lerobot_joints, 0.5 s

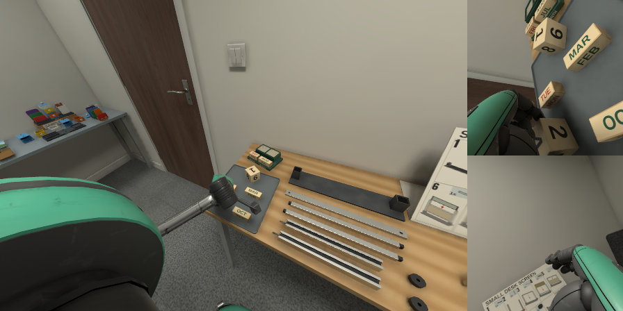R joints -20 8 89 141 104 -62 29, 268 -456 376, 83 50 -24, 56 -74 39, 96, tips 15 -12 123, 21 106 124, 4 106 125, -13 107 122, -28 104 102. L joints -5 38 -10 133 -11 -96 32, 381 346 40, -15 44 -88, -95 -32 0, 27, tips 15 -17 124, 15 -75 125, 6 -44 71, -10 -41 62, -21 -39 56. Torso joints 221. Base. Head 36 32. Camera 139 52 532, 60 50 -63, 58 -81 -9
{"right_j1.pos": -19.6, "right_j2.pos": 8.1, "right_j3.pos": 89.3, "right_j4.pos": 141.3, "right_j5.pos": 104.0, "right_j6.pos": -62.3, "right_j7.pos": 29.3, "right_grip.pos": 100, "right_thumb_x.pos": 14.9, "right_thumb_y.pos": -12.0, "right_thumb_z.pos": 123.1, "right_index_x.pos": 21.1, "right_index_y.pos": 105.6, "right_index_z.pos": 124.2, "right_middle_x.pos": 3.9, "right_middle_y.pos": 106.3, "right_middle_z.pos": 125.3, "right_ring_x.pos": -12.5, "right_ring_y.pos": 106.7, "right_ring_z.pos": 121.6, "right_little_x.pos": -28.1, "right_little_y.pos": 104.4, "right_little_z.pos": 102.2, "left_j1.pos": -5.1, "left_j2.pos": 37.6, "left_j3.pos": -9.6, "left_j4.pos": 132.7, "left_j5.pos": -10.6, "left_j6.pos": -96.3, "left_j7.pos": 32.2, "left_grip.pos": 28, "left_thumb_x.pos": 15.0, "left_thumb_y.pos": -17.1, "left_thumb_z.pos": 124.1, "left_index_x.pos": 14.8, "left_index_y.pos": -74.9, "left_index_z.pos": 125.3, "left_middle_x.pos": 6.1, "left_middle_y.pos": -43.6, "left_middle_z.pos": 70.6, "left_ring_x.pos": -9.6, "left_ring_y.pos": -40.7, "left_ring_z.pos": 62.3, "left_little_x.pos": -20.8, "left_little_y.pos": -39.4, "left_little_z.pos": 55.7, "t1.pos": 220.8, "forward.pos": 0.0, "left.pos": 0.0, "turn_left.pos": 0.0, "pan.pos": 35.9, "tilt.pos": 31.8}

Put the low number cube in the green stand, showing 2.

{"right_j1.pos": -19.6, "right_j2.pos": 8.3, "right_j3.pos": 89.3, "right_j4.pos": 141.3, "right_j5.pos": 104.0, "right_j6.pos": -62.3, "right_j7.pos": 29.5, "right_grip.pos": 100, "right_thumb_x.pos": 14.9, "right_thumb_y.pos": -12.0, "right_thumb_z.pos": 123.1, "right_index_x.pos": 21.1, "right_index_y.pos": 105.6, "right_index_z.pos": 124.3, "right_middle_x.pos": 3.9, "right_middle_y.pos": 106.3, "right_middle_z.pos": 125.3, "right_ring_x.pos": -12.6, "right_ring_y.pos": 106.7, "right_ring_z.pos": 121.6, "right_little_x.pos": -28.1, "right_little_y.pos": 104.3, "right_little_z.pos": 102.2, "left_j1.pos": 1.6, "left_j2.pos": 36.8, "left_j3.pos": -5.3, "left_j4.pos": 138.7, "left_j5.pos": -6.5, "left_j6.pos": -103.9, "left_j7.pos": 30.8, "left_grip.pos": 13, "left_thumb_x.pos": 15.9, "left_thumb_y.pos": -31.8, "left_thumb_z.pos": 122.0, "left_index_x.pos": 16.2, "left_index_y.pos": -61.2, "left_index_z.pos": 123.1, "left_middle_x.pos": 6.1, "left_middle_y.pos": -43.7, "left_middle_z.pos": 65.2, "left_ring_x.pos": -10.0, "left_ring_y.pos": -40.7, "left_ring_z.pos": 58.1, "left_little_x.pos": -20.7, "left_little_y.pos": -39.8, "left_little_z.pos": 52.7, "t1.pos": 220.1, "forward.pos": 0.0, "left.pos": 0.0, "turn_left.pos": 0.0, "pan.pos": 35.8, "tilt.pos": 31.8}
